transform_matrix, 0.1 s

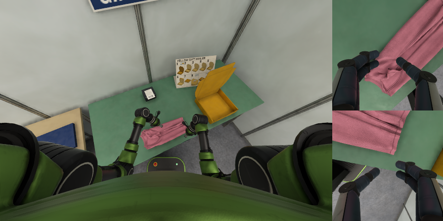R 368 -190 114, 21 -10 -97, 71 -66 22, 32, tips 0 -25 145, 12 24 147, -12 24 147. L 430 77 134, 23 -6 -97, -51 -86 -7, 35, tips 0 27 146, 12 -25 146, -12 -25 147. Base. Head 0 62. Camera 96 0 993, 47 0 -88, 0 -100 0
right matrix: 0.668 0.714 0.212 0.368 0.741 -0.664 -0.099 -0.190 0.070 0.223 -0.972 0.114; gripper: 0.032; thumb: 0.000 -0.025 0.145; index: 0.012 0.024 0.147; middle: -0.012 0.024 0.147
left matrix: 0.827 -0.510 0.234 0.430 -0.511 -0.857 -0.065 0.077 0.234 -0.066 -0.970 0.134; gripper: 0.035; thumb: 0.000 0.027 0.146; index: 0.012 -0.025 0.146; middle: -0.012 -0.025 0.147
base: 0.000 0.000 0.000
head: -0.001 1.081

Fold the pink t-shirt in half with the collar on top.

right matrix: 0.761 0.626 0.174 0.378 0.644 -0.761 -0.082 -0.189 0.081 0.174 -0.981 0.103; gripper: 0.033; thumb: 0.000 -0.026 0.145; middle: -0.012 0.024 0.146
left matrix: 0.924 -0.339 0.178 0.451 -0.333 -0.941 -0.068 0.042 0.190 0.003 -0.982 0.124; gripper: 0.033; thumb: 0.000 0.026 0.146; middle: -0.012 -0.025 0.146
